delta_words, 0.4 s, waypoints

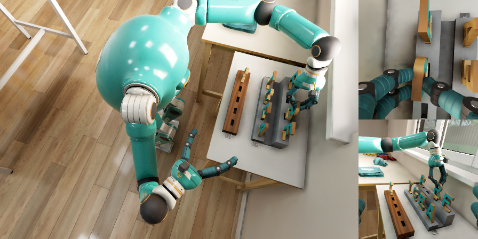R 97 569 145, 70 7 71, 71 -22 -67, 126, tips 0 -75 146, 12 74 147, -12 74 147. L 466 683 344, 10 94 -33, -93 20 30, 7, tips 0 12 145, 12 -12 146, -12 -12 146. Base. Camera 1647, 0 92 38, 100 0 0

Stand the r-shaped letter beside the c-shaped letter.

R right 0 L left 26 up 37 away 25 tipaway 0 close 7t500484492i500513495m500512495
